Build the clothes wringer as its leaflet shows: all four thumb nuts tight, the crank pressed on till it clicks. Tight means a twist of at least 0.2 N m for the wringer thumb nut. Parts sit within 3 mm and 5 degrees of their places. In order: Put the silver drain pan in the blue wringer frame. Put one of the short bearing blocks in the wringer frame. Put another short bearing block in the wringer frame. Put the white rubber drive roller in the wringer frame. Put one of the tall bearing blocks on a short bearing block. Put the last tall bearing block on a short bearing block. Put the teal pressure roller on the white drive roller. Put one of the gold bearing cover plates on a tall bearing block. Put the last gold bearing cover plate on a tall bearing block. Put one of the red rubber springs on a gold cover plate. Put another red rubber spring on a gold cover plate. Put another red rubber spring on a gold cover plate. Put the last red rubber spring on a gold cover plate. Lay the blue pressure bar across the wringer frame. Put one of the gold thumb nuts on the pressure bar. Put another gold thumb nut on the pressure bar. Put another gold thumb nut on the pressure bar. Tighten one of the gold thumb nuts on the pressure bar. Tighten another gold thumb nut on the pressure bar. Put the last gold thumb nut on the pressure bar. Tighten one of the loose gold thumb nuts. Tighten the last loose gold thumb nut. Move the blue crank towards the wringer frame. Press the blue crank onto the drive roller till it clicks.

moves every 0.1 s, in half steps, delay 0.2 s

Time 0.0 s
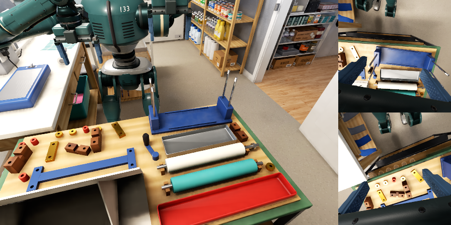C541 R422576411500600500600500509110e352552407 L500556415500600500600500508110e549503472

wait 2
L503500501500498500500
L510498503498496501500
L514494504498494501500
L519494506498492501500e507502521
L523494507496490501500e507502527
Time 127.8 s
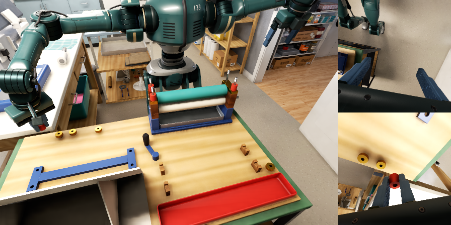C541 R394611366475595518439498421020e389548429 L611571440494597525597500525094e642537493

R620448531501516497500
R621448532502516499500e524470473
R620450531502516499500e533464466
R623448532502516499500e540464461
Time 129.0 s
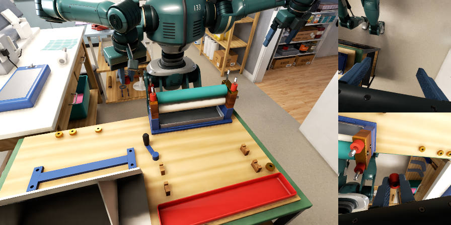C541 R470577386483595525416499446020e416526410 L611571440494597525597500525094e642537493

R630478534502516499500
R630494534499516498500
R627506532499516498500
R630514534499516498500e606490487
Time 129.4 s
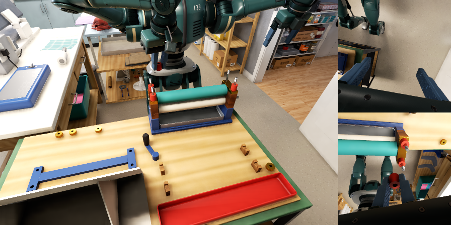C541 R498571394486595527410499456020e436520404 L611571440494597525597500525094e642537493

R632518533501516497500e610494494
R629518532499516498500
R631518531499518498500
R629518532499518498500
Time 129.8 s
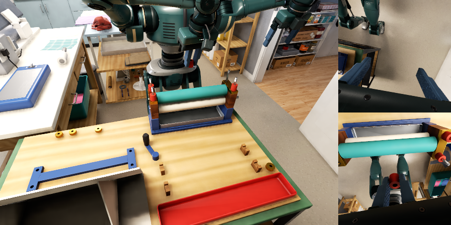C541 R525574401489595529406499467020e460519402 L611571440494597525597500525094e642537493

R618518529501514497500
R596514522499512498500
R564510514499508498500
R527504505
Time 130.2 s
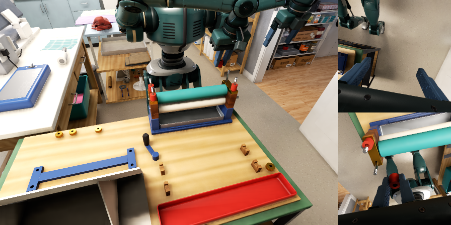C541 R551578408493595530402500478020e482522405 L611571440494597525597500525094e642537493

hold
R499500498
hold
R500502500
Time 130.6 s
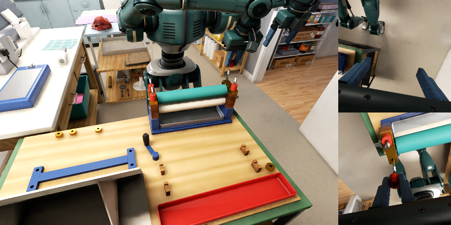C541 R557579409494595530402500481020e485523406 L611571440494597525597500525094e642537493

R500508500
R497512499
R499514498
R500514500
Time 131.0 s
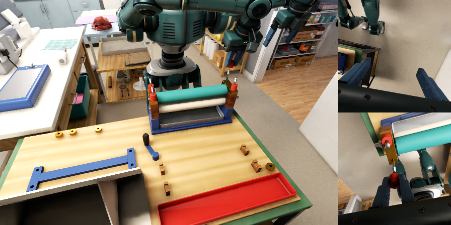C541 R557580409494595530402500481020e485524406 L611571440494597525597500525094e642537493

R500514500
R500512500
hold
hold
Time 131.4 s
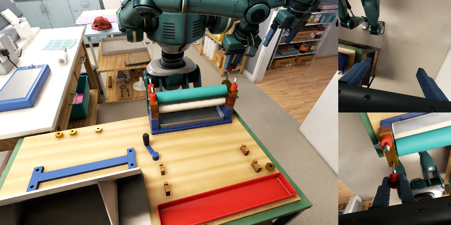C541 R557582409494595530402500480020e485525405 L611571440494597525597500525094e642537493

hold
R500530500
R500560500
R499560498
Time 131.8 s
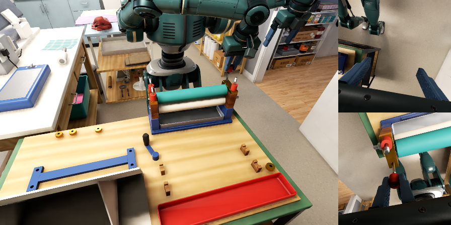C541 R557583409494595530402500480020e485526405 L611571440494597525597500525094e642537493

R500542500
R500522500
hold
hold
